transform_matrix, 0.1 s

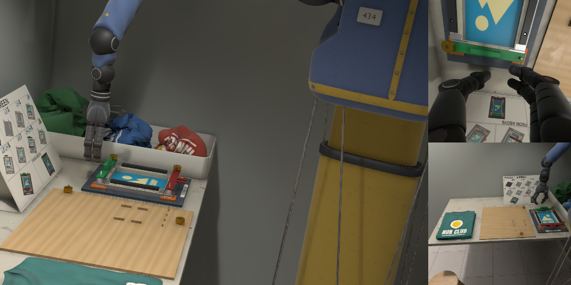R 220 -816 103, 0 0 -100, 92 39 0, 35, tips 0 -29 176, 15 28 178, -15 28 178. Camera 2032 234 803, -90 -33 -28, -38 91 15
matrix: -0.390 0.921 -0.002 0.220 0.921 0.390 0.001 -0.816 0.002 -0.001 -1.000 0.103; gripper: 0.035; thumb: 0.000 -0.029 0.176; index: 0.015 0.028 0.178; middle: -0.015 0.028 0.178

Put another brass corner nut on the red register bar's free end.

matrix: -0.731 0.682 0.000 0.261 0.682 0.731 -0.001 -0.816 -0.001 0.000 -1.000 0.103
